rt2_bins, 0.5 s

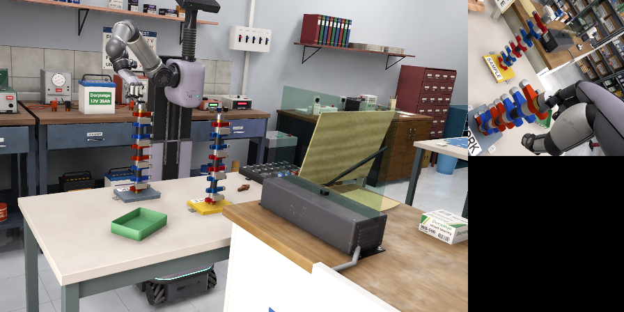R 491 -463 345, 0 0 -100, 97 26 0, 24, tips 13 11 104, 14 58 105, 5 37 62, -8 34 55. Base. Camera 1915 -1070 586, -77 58 -26, 58 81 10

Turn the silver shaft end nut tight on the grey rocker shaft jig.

0 130 137 128 128 128 128 163 128 128 128 127 135 128 128 128 128 128 128 128 128 128 128
